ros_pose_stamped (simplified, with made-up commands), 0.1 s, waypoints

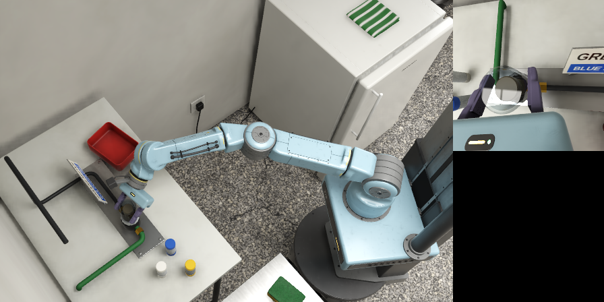R 878 0 112, 58 53 -62, 67 -74 0, 56. Base. Camera 707 643 1583, -10 -48 -87, -99 13 5
pose: {position: {x: 0.8776, y: 0.0001, z: 0.1124}, orientation: {x: -0.840, y: -0.324, z: -0.406, w: 0.156}}
gripper: {position: 0.0557}
base: {forward: 0.0000, left: 0.0000, turn_left: 0.000}

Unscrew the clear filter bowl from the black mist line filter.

pose: {position: {x: 0.8766, y: -0.0042, z: 0.1127}, orientation: {x: -0.853, y: -0.290, z: -0.410, w: 0.145}}
gripper: {position: 0.0668}
base: {forward: -0.0002, left: -0.0002, turn_left: 0.000}
